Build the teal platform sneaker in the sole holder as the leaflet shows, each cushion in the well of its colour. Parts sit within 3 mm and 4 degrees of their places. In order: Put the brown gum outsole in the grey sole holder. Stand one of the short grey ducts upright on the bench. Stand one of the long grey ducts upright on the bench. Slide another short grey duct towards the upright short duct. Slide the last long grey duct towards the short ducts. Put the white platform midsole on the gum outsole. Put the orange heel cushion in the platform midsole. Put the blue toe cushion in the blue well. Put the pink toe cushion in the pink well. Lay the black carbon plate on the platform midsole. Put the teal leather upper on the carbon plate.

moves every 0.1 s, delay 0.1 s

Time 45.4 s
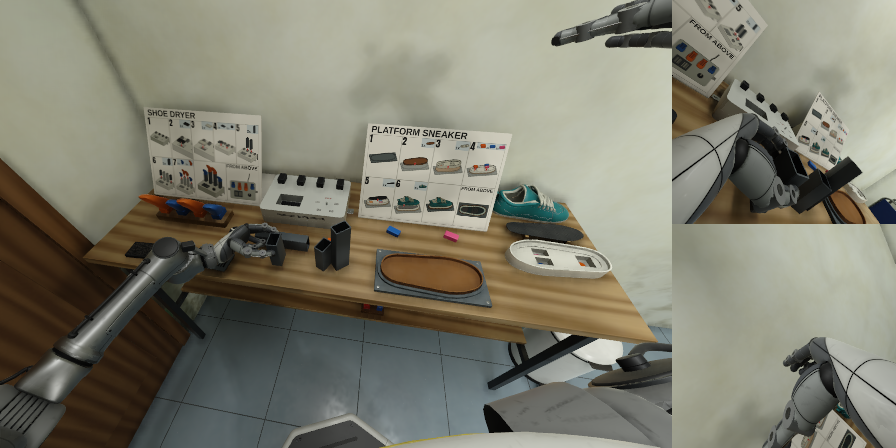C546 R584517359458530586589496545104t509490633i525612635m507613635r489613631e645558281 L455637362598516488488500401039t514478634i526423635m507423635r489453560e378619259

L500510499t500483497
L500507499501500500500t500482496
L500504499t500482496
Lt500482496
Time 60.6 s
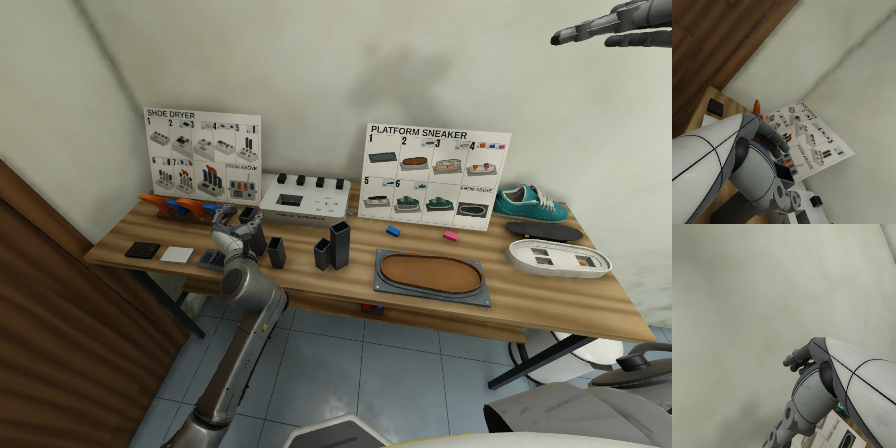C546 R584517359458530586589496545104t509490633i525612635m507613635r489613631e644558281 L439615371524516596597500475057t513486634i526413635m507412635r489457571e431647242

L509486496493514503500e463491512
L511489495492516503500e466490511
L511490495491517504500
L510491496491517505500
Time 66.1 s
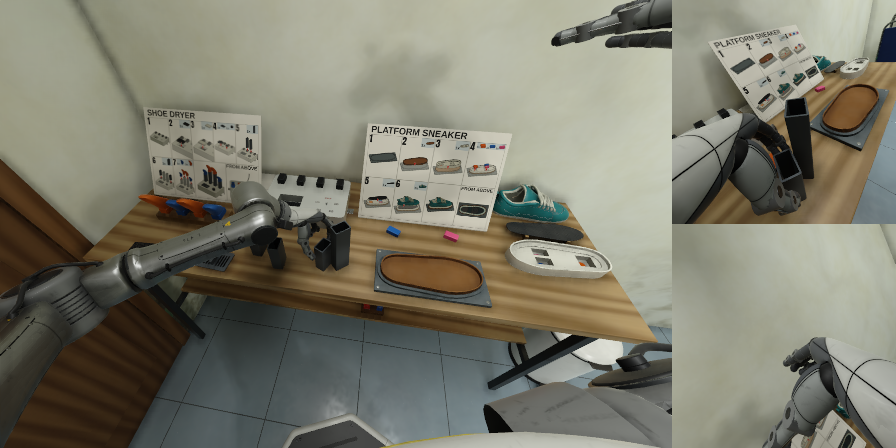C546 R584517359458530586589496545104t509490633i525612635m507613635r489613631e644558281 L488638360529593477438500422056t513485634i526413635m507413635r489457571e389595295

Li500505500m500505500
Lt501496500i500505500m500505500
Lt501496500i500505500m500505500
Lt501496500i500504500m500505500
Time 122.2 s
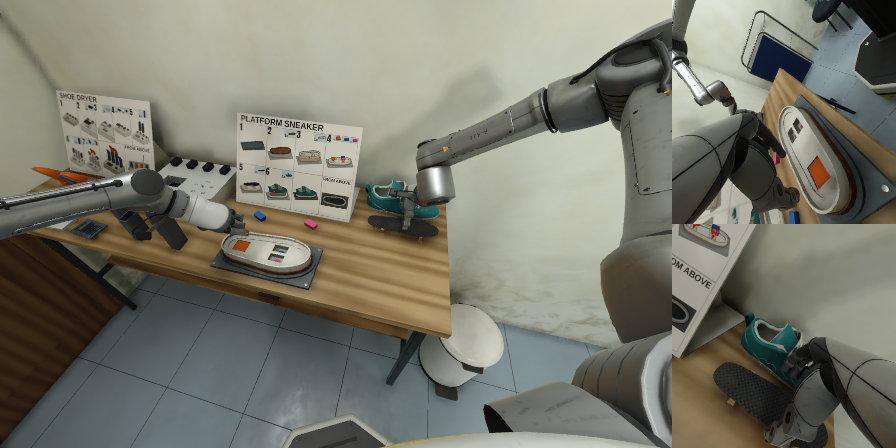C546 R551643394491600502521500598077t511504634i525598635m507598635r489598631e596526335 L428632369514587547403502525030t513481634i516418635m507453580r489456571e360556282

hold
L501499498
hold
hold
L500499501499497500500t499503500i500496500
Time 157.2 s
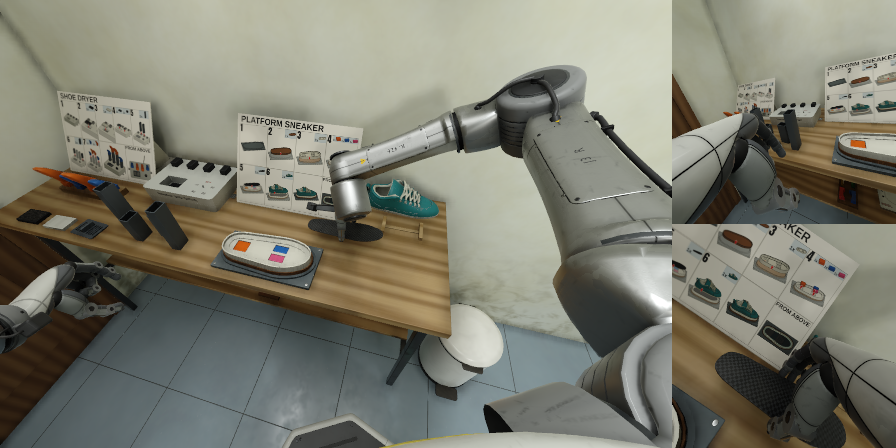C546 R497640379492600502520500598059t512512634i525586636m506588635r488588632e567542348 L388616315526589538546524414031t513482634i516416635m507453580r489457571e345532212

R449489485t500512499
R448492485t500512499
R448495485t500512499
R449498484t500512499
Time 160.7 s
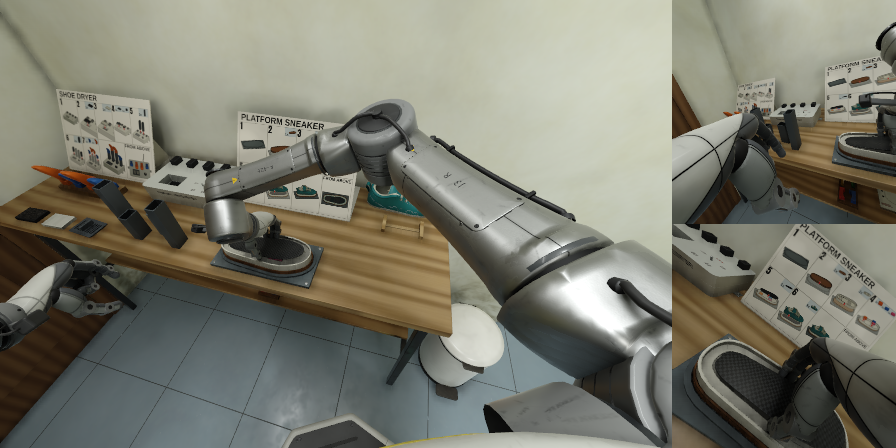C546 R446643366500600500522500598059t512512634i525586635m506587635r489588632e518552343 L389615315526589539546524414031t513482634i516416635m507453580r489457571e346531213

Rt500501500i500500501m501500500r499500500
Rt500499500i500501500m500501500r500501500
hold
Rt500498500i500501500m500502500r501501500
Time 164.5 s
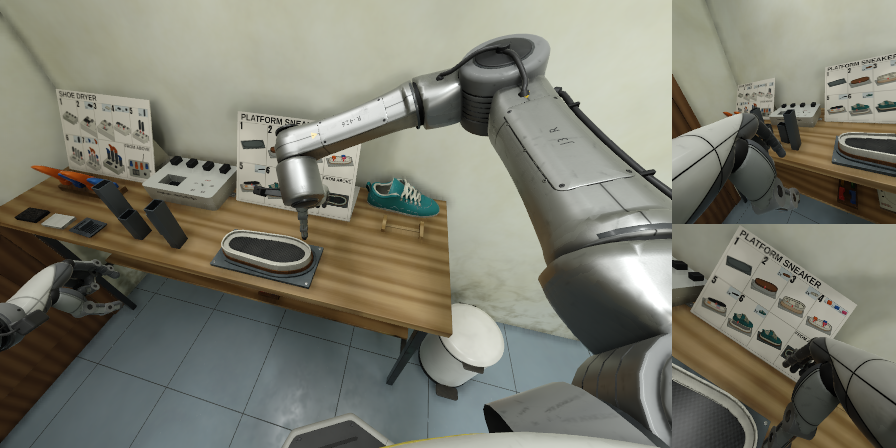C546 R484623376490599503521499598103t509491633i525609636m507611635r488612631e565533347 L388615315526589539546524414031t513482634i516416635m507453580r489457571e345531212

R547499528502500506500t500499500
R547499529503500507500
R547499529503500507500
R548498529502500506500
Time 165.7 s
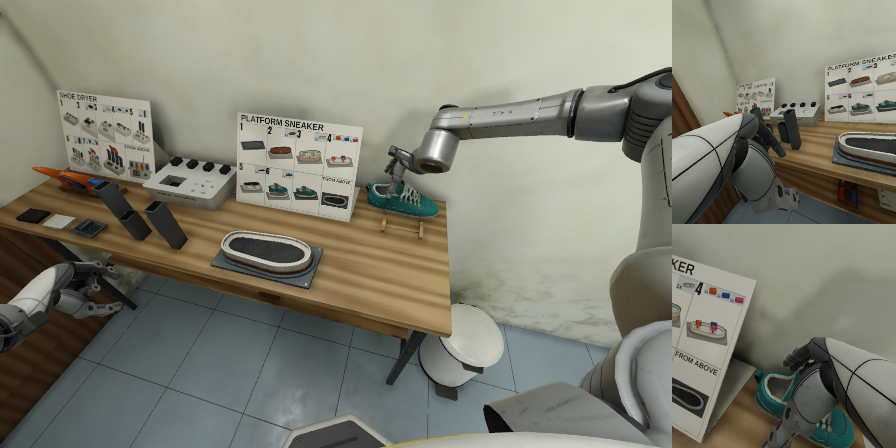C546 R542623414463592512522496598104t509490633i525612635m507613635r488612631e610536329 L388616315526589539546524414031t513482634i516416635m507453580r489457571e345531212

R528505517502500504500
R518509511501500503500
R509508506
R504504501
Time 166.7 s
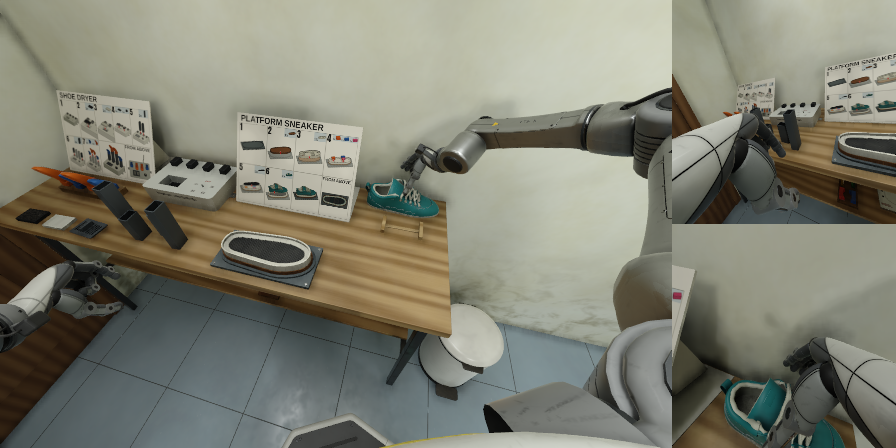C546 R553627421458590514521495598104t509490633i525612635m507613635r488613631e612540328 L388615315526589539546524414031t513482634i516416635m507453580r489457571e345531212

hold
hold
hold
R500508500t500501500m500499500e494503505
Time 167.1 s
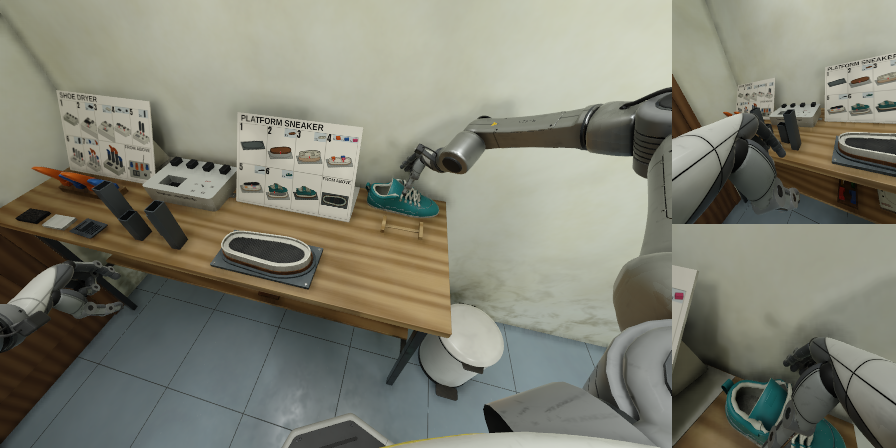C546 R553627421458590514521495598104t509490633i525612635m507613635r488613631e612540328 L388615315526589539546524414031t513482634i516416635m507453580r489457571e345531212

R500516501
R500520502501501500500
R501522501
R500521500
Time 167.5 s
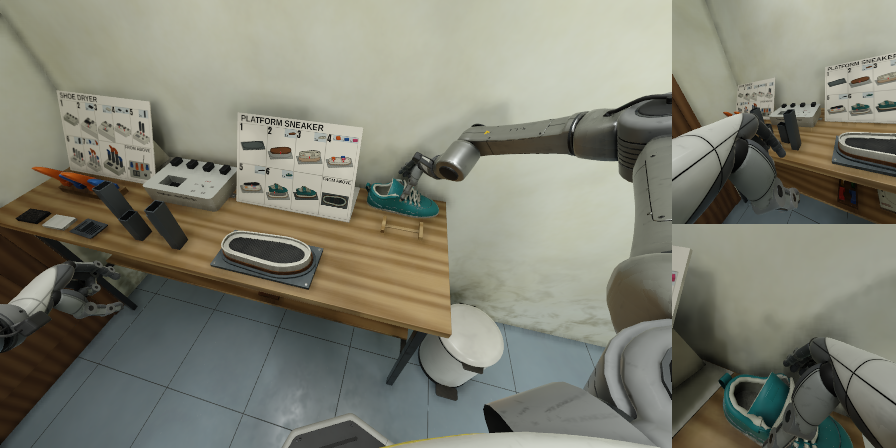C546 R553634422458590514522495597104t509491633i525612635m507611636r488613631e610543329 L388616315526589538546524414031t513482634i516416635m507453580r489457571e345531213

R500519500
R501516499
R501513499m500502499
R500507499
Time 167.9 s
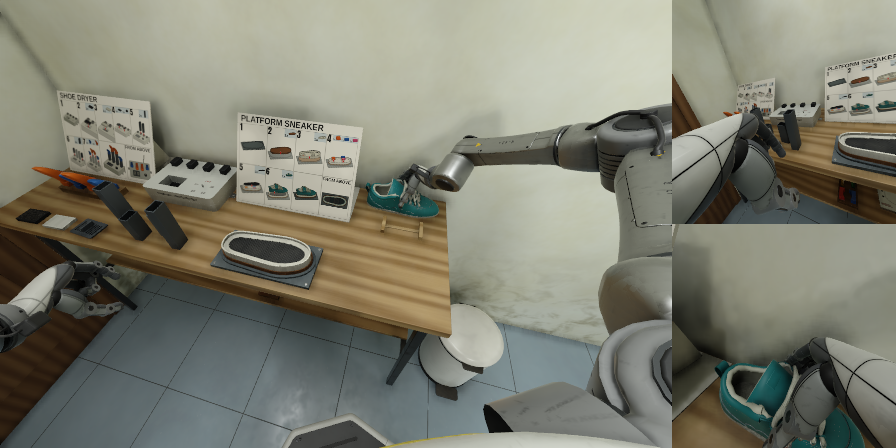C546 R553642422458590515522495597104t509491633i525612635m507610636r488613631e608548331 L388616315526589539546524414031t513482634i516416635m507453580r489457571e345531213

Rm499503499
Ri500498501m499504499
Rm499505499
Rt501504501i500496502m499500500r500497500
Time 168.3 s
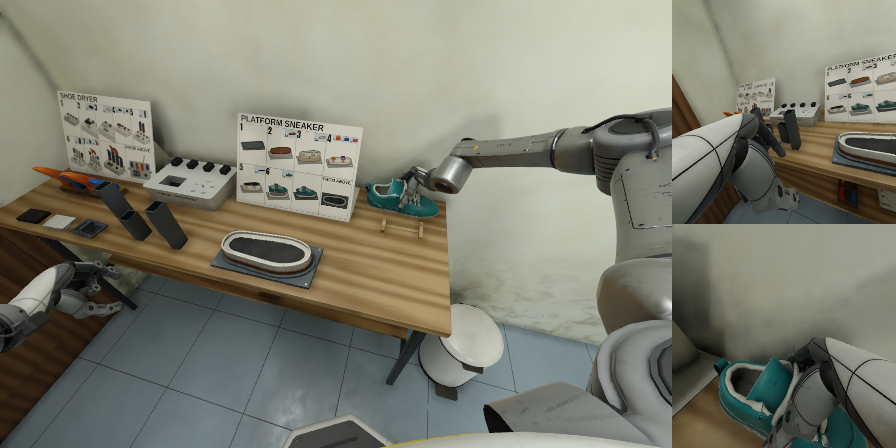C546 R553643423458590515522494597104t509491633i525614634m507609635r488613631e608550332 L388616315526589539546524414031t513482634i516416635m507453580r489457571e345532213

Rt501507501i500498501m500496500r500494500
Rm500496500
Rt501504500m500496500r500494500
Rt500499500m500496500r500494500
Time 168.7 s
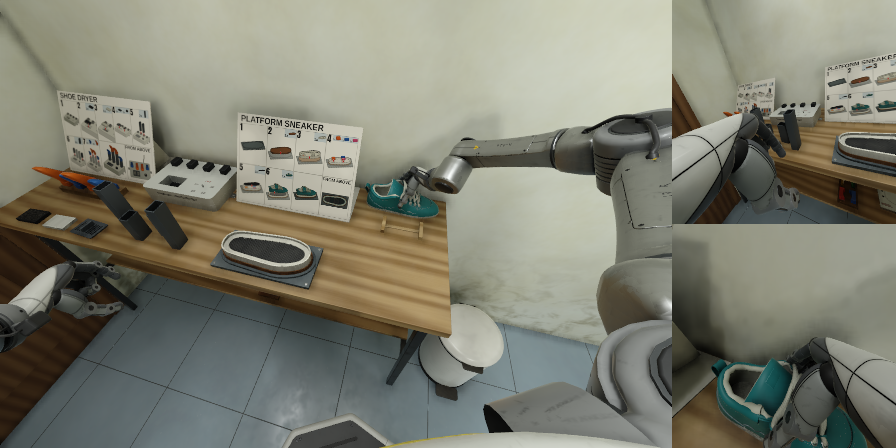C546 R553643423458590515523494597096t510497634i525612635m506605636r488607631e608550331 L388616315526589539546524414031t513482634i516416635m507453580r489457571e345532213

Rm500496500r500494500
Rm500496500r500494500
Rt500504501i500497501m500500499r500501500
R500499498t500509501i500495502m500499500
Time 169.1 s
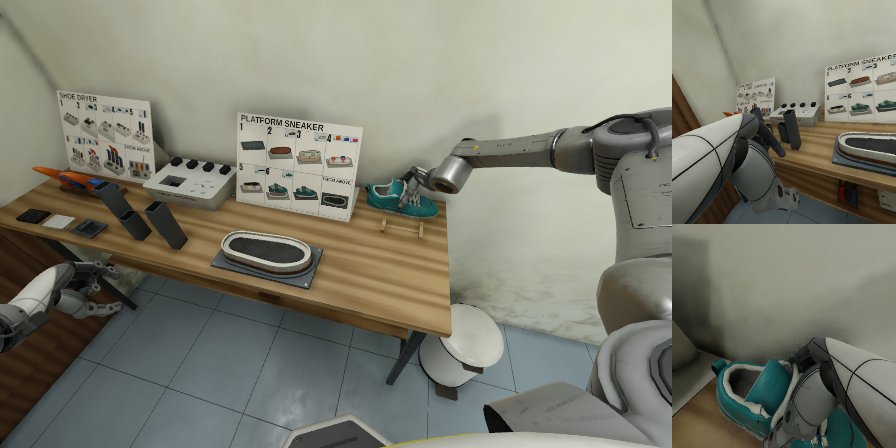C546 R553643422458590515522494597095t510495634i525612635m506602636r488599631e608550331 L388616315526589539546524414031t513482634i516416635m507453580r489457571e345531212

Rt500514501i499492502m500498500
R500497498t500513501m500496500
R499489497t500513501
R498480494t500514501i500495501m500499500
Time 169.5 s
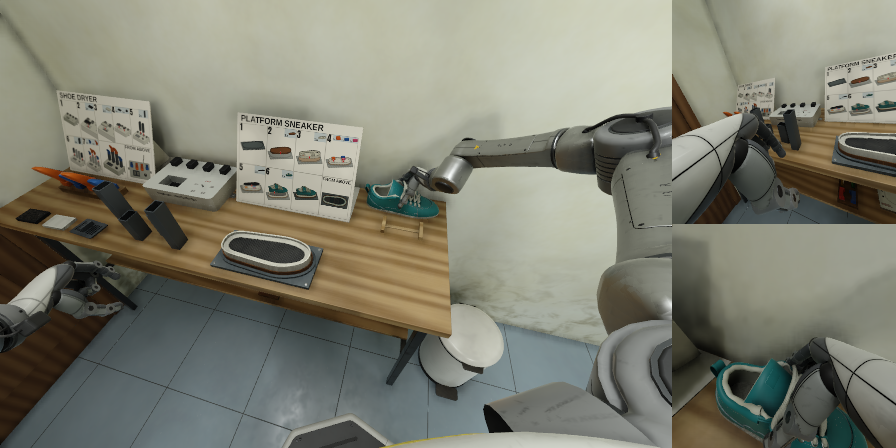C546 R553643422458590514522495597091t510497634i525608636m506600635r488603631e608550331 L388616315526589538546524414031t513482634i516416635m507453580r489457571e345531212

R493476481t500514501i500497501
R487477467t500514501
R484481456t499512501i500497501
R481485451t499512501i500494501m500497500r500498500
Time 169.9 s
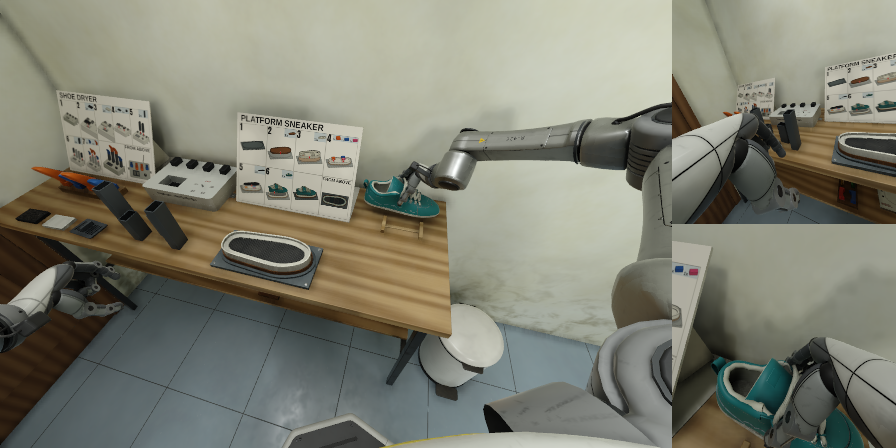C546 R549633413458590515523494597087t510501634i525608636m506601635r488603631e614545327 L388616315526589539546524414031t513482634i516416635m507453580r489457571e345531212

R479488449t499510500
R477489450t499510500m500496500
R473489453499499500500t498510500m500495500r500499500e501496498
R467489456t498510500i500495500m500494500r500498500
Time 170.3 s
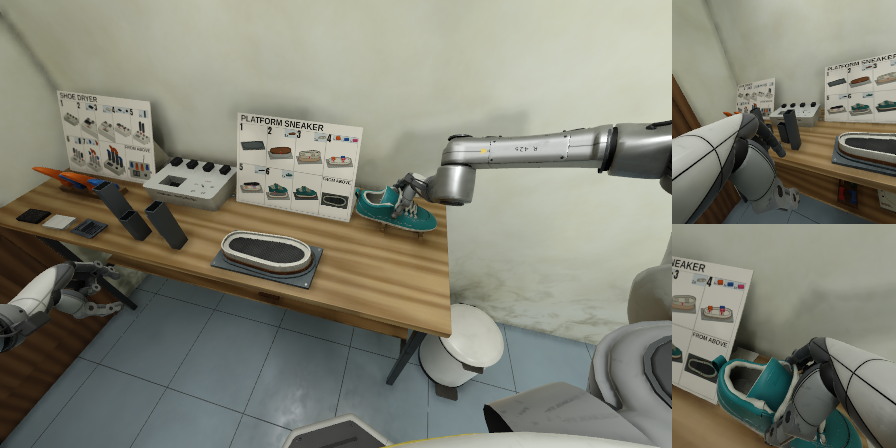C546 R538627390458589516523494597083t511503634i525605637m507600635r488601631e621542320 L388615315526589538546524414031t513482634i516416635m507453580r489457571e345531213

R462490460t498510500
R457492465t498511500
R453494470499499500500t498511500m500494500r500498500
R450494475t498511500m500493500
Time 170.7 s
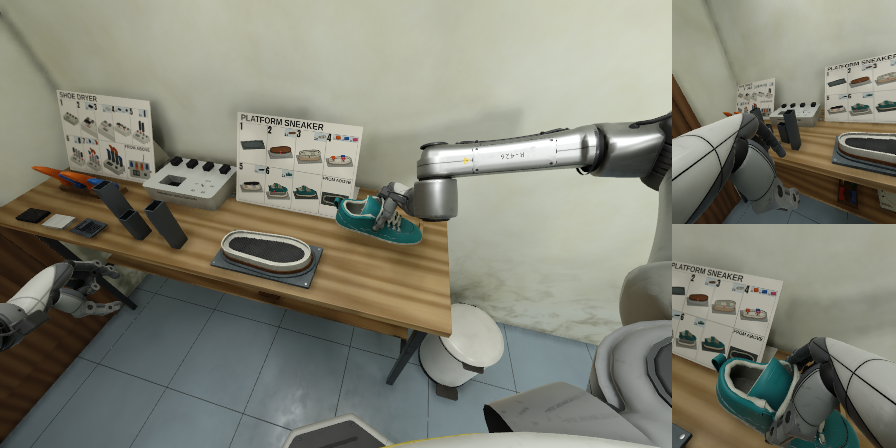C546 R523624377458589515522494597081t511504634i525603636m507599635r488599631e617544324 L388615315526589539546524414031t513482634i516416635m507453580r489457571e345531213

R449494479t497511500i500497501e460510530
R448495481t497511500r500499500
R447495484500499500500t497511499i501497500
R447496486t497511500
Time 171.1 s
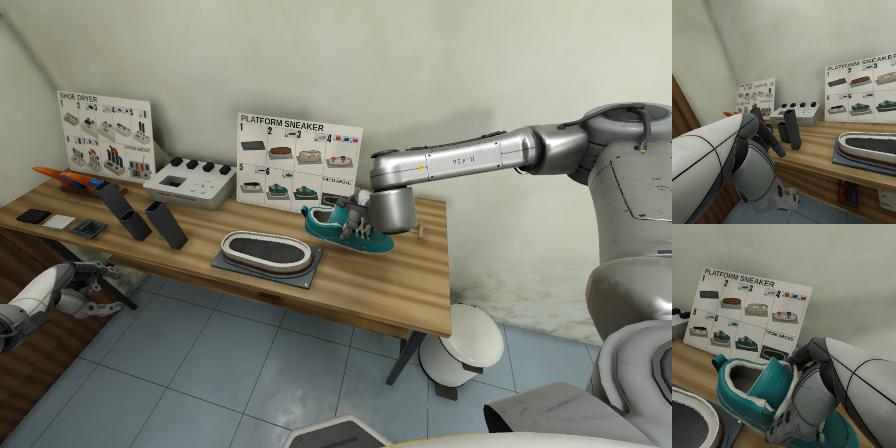C546 R501623368458590514522494597079t511505634i525602637m507598636r488597631e601549336 L388616315526589538546524414031t513482634i516416635m507453580r489457571e345532213

R447497489t497511500
R447498491t497511499i500497500m499492499r500498500
R447499494t497511499
R447500497500499500500t496511499
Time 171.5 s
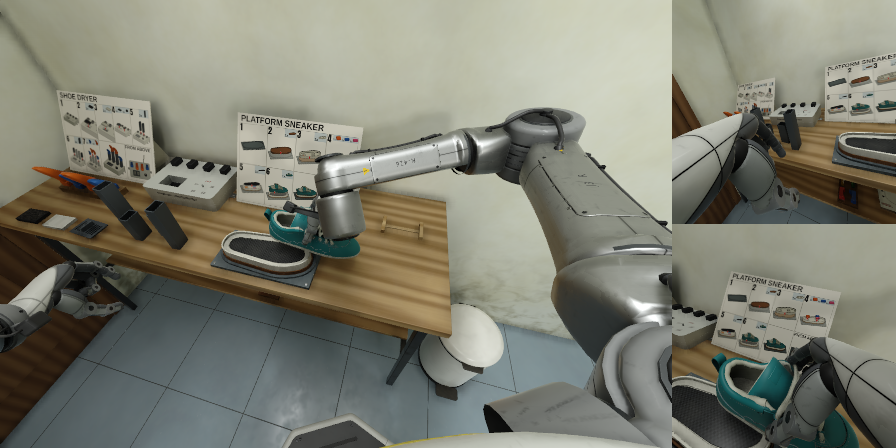C546 R478622364458590514521494598077t511506634i525601636m507598635r488596631e579555345 L388616315526589538546524414031t513482634i516416635m507453580r489457571e345531213

R447501500t496512500i500497501m500492500r500499500
R450501501t496513499i501496500r500498500
R456502503t496513500m500492500
R463501504t496513500
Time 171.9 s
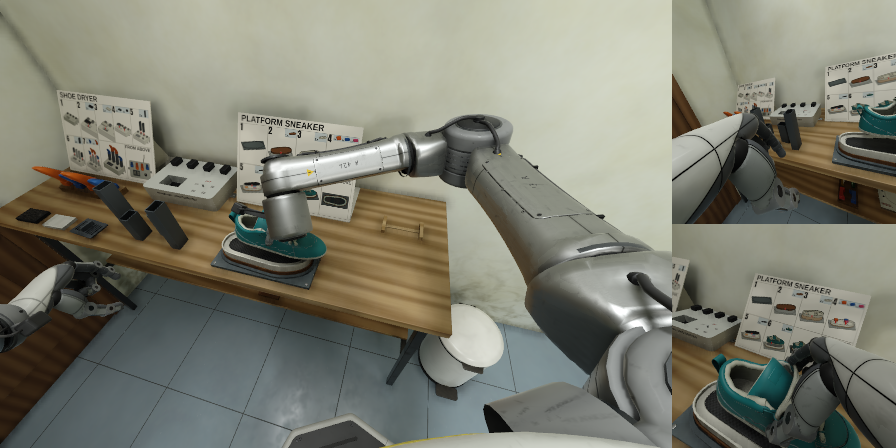C546 R455623364459590513520495598076t511506634i525599636m507597635r488595631e556559348 L388616315526589538546524414031t513482634i516416635m507453580r489457571e345531213

R473501503t496513499
R482501502t495513499
R492500502t495513499
Rt495512499m500492499
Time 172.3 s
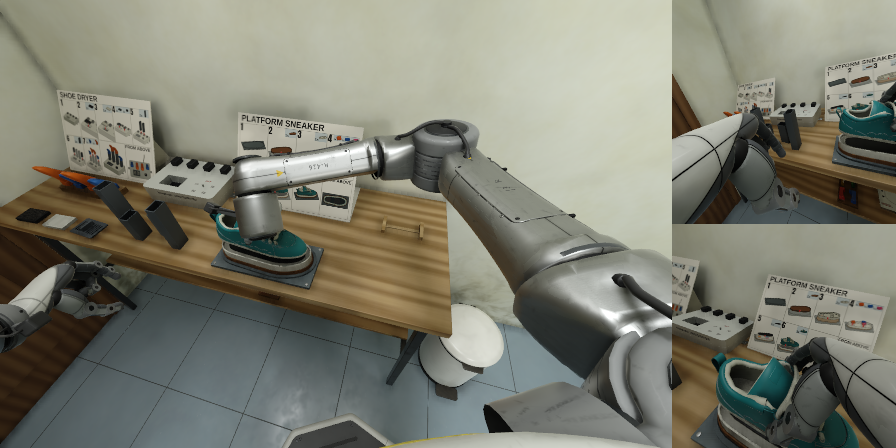C546 R444624366458590513520495598075t511507634i526599636m507597636r488594631e544561348 L389616315526589538546524414031t513482634i516416635m507453580r489457571e346531213

R501498499t495512499
Rt494512499
Rt494512499
R502500499500500497500t494512499
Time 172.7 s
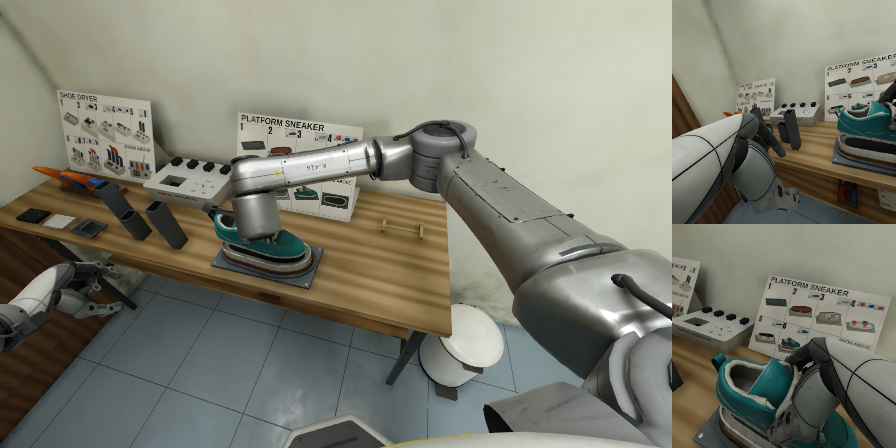C546 R443624366458590514520495598075t511507634i526599636m507596635r488594631e543561348 L389616315526589539546524414031t513482634i516416635m507453580r489457571e345531213

R502501499500500494500t494512499
R501502498499500492500t494512499
R501503498499500491500t494512499i500498500
R501506498499500492500t494512499
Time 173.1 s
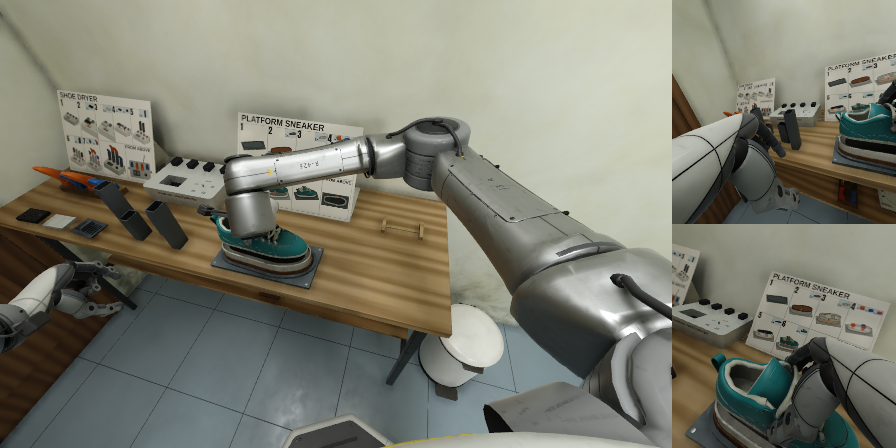C546 R444626366467593513520494598075t511507634i526599636m507596635r488594631e540560348 L388616315526589539546524414031t513482634i516416635m507453580r489457571e345531213

R502508499500500494500t493512499
R501509499t493512499
R499507500t493512500
R497504500t493512500
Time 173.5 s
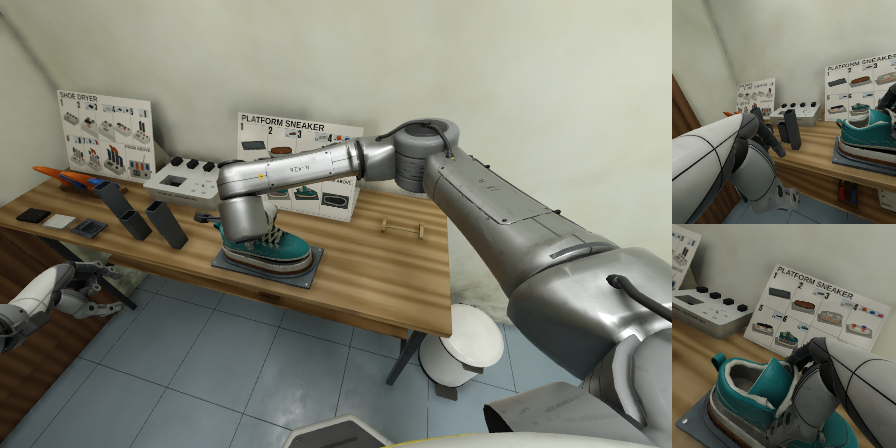C546 R444630366473596513519492598075t511507634i526599636m507596635r488594631e535560347 L389616315526589539546524414031t513482634i516416635m507453580r489457571e345532213

R497501500500501501500t493512499
R499501499500501502500t493513499
R502502499501500503500t493513499
R503503499501499504500t493512499m500493500
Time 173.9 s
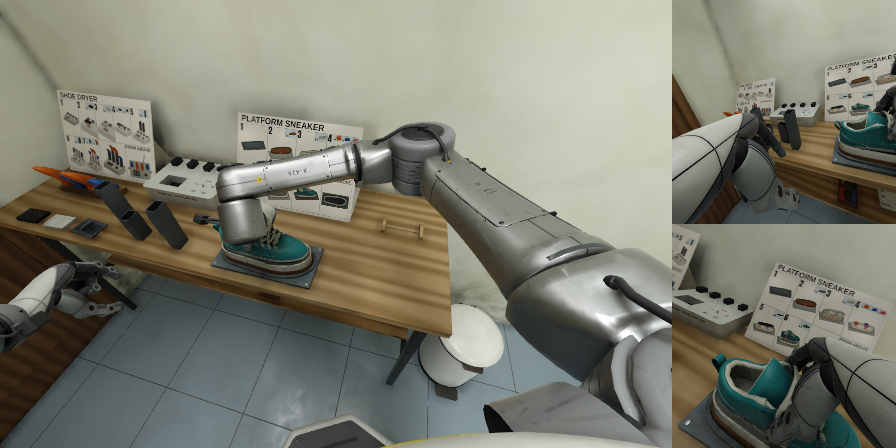C546 R443631366472595513520493598075t511507634i526599636m507596635r488594631e535561347 L389616315526589539546524414031t513482634i516416635m507453580r489457571e345532213

R504503499501500504500t493512499
R505503499501500503500t493512499
R505502499t493512499
R504500500500500501500t493512499
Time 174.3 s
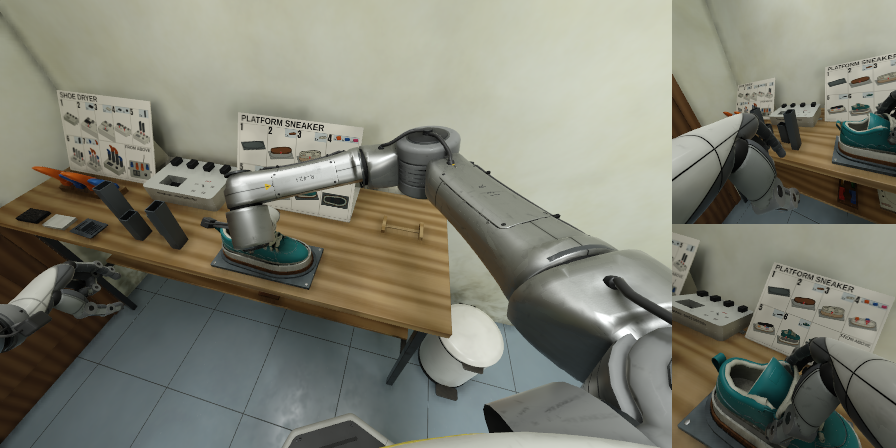C546 R444633366468594514520492598075t511507634i526599636m507596635r488594631e538563347 L389616315526589539546524414031t513482634i516416635m507453580r489457571e345531213

Rt493512499
R502499499t493512499
Rt493512499
Rt493512499
Rt493512499
R502499499t493512499r501499500
R503499499t493512499r501497500
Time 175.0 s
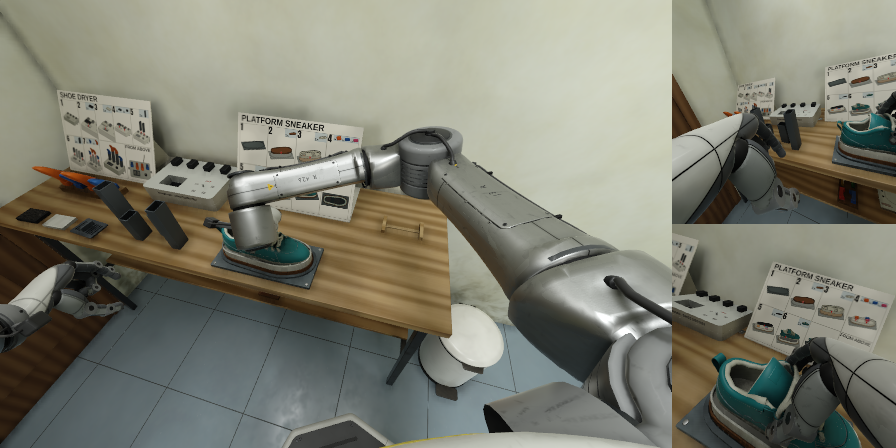C546 R445633366467593514520493598075t511507634i526599636m507596636r489594631e539563347 L389616315526589539546524414031t513482634i516416635m507453580r489457571e345532213

Rt493512499
Rt493512499
Rt493512499r500498500
Rt493512499
Rt496506500i500499500m500496500r500499500
Rt500499500i499500500m500500501r501500500
Ri500501500m500501500r500501500
hold
Rt500499500i500502500m500501499r500502500
Ri500502500m500501500r500502500
Rt499496500i500505500m500505500r500505500
Rt498490500i500507500m499508500r500511500
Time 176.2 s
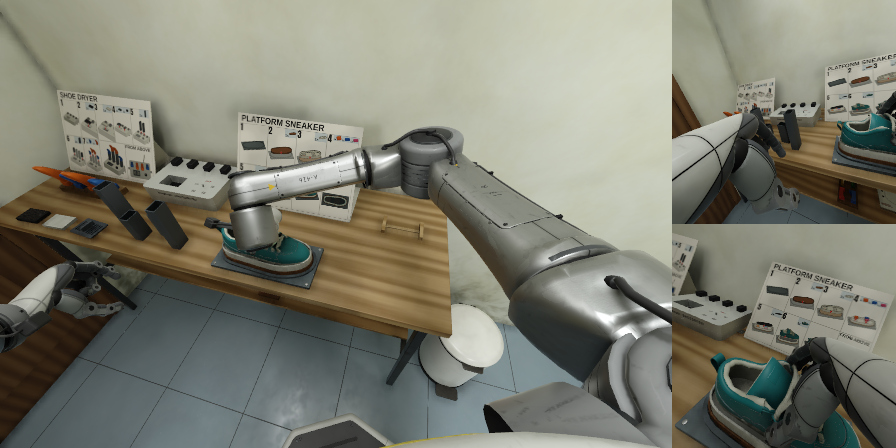C546 R445633366467593514520493598080t511504634i526602636m508599636r490596631e539563347 L389616315526589539546524414031t513482634i516416635m507453580r489457571e345532213

R501499500t498486499i499510499m499510500r499513500
Rt498489499m499510500r499512500
Rt499495499
R501499499r500504500
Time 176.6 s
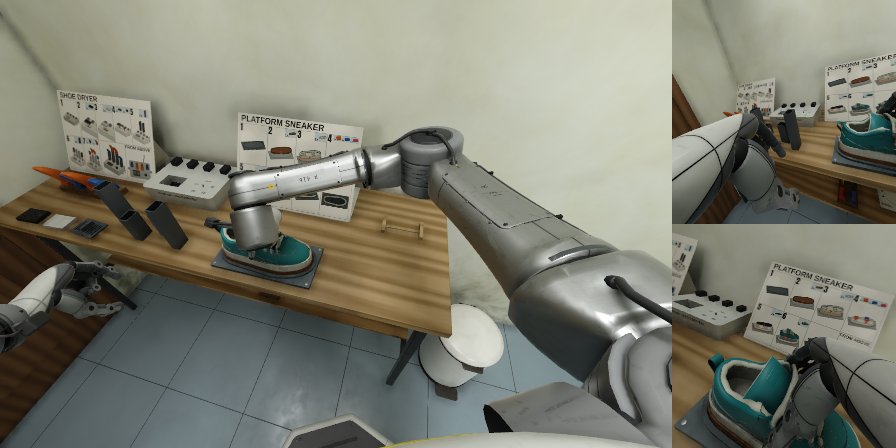C546 R445633366467593514520492598104t509489633i525612635m507612636r489612631e539563347 L389616315526589539546524414031t513482634i516416635m507453580r489457571e345532213

Rt500501500
hold
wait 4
R501495499
R501488499
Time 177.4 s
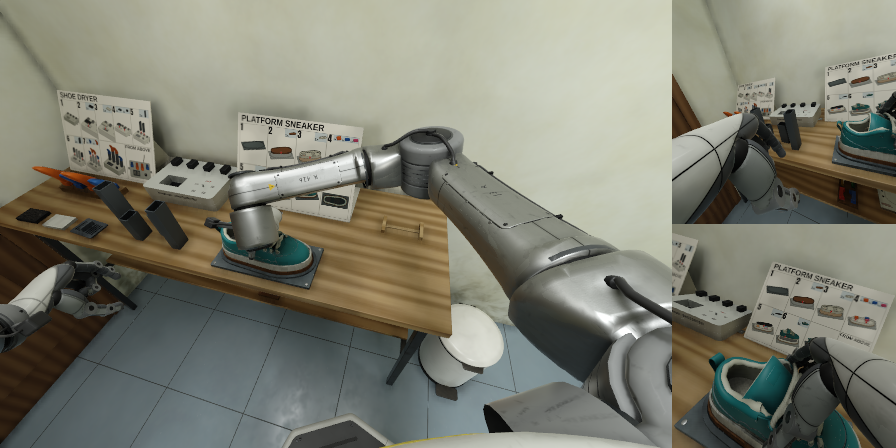C546 R445633366467593514520493598104t509490633i525613635m506613636r489613631e539563347 L389616315526589539546524414031t513482634i516416635m507453580r489457571e345532213

R501479499
R501471499
R503463495
R504456488
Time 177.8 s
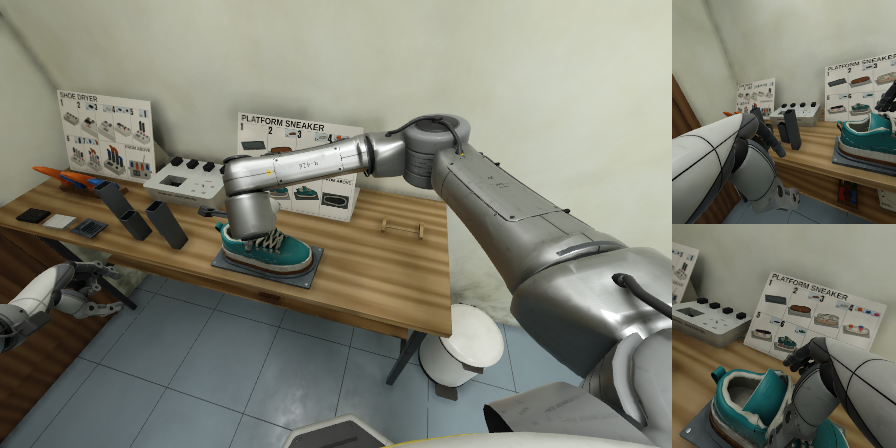C546 R445624366467593514520492598104t509490633i525613635m506613636r489613631e540558348 L389616315526589539546524414031t513482634i516416635m507453580r489457571e345532213

R506455479
R508459470
R509464467
R508470471
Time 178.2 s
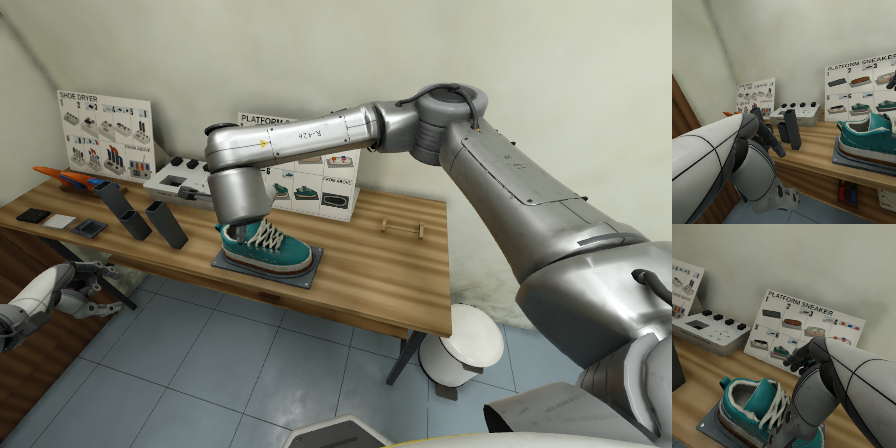C546 R448606356467593514520492598104t509490633i525613635m506613636r489613631e541547348 L389616315526589539546524414031t513482634i516416635m507453580r489457571e345531213

R507476477
R506482482
R504489488
hold
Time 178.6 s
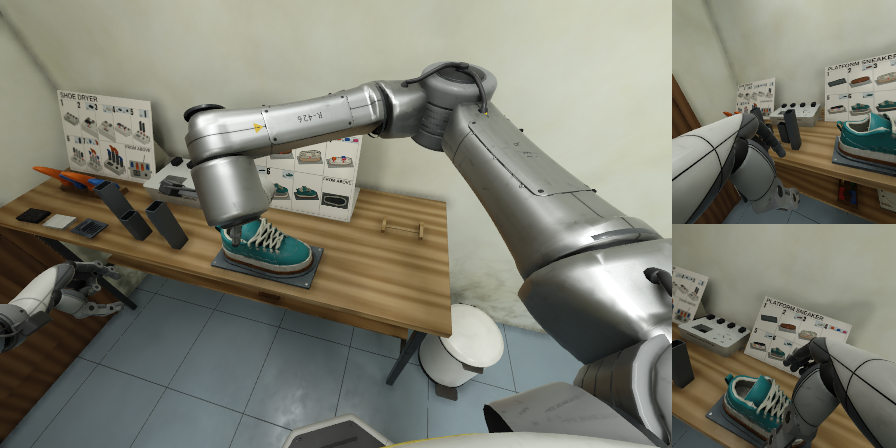C546 R450596347467593514520492598104t509490633i525613635m506613636r489613631e540540348 L389616315526589539546524414031t513482634i516416635m507453580r489457571e345532213

hold
hold
R501499499
hold
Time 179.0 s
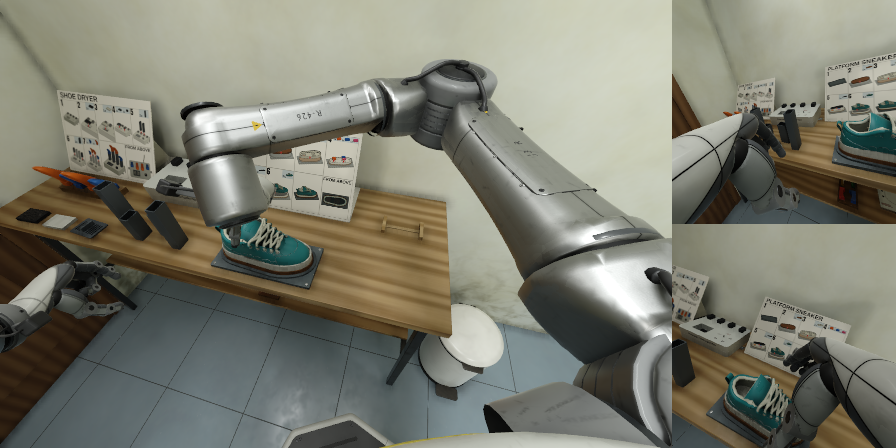C546 R450596346467593514520492598104t509490633i525613635m506613636r489613631e540540348 L389616315526589539546524414031t513482634i516416635m507453580r489457571e345532213

hold
hold
hold
hold
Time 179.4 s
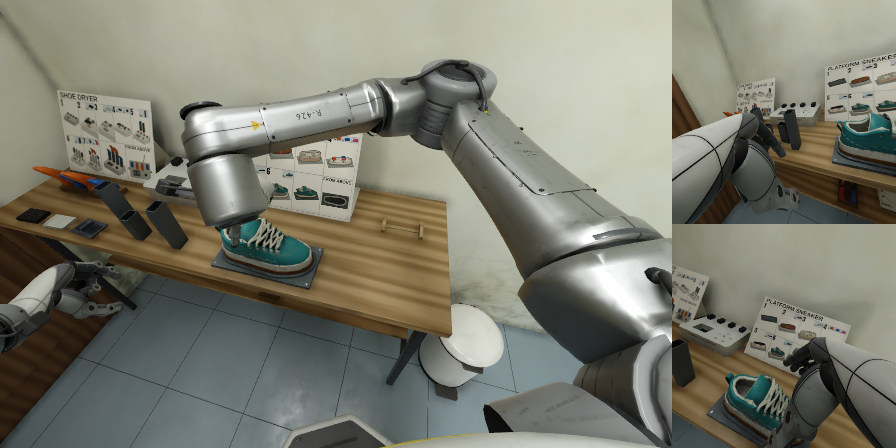C546 R450596346467593514520492598104t509490633i525613635m506613636r489613631e540539348 L389616315526589539546524414031t513482634i516416635m507453580r489457571e345532213

hold
hold
hold
hold
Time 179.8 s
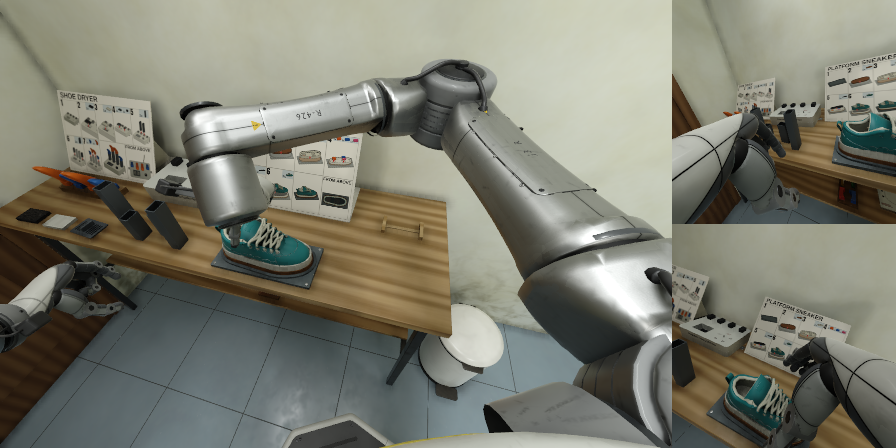C546 R450596346467593514520492598104t509490633i525613635m506613636r489613631e540539348 L389616315526589539546524414031t513482634i516416635m507453580r489457571e345532213

done
